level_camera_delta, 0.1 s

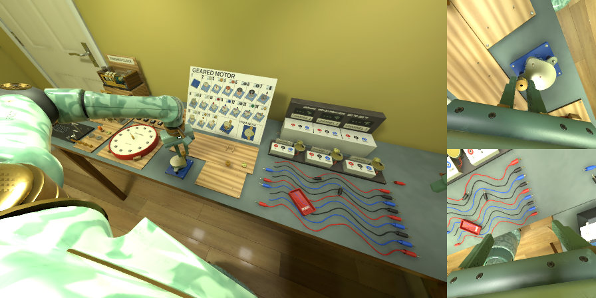R 526 298 128, 0 100 0, 87 0 -49, 110. L -167 468 401, 0 100 0, -90 0 -43, 21. Base. Camera 530, 0 74 67, 100 0 0

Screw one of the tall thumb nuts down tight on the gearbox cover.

R500500500 L499501500500520500480 B500500500
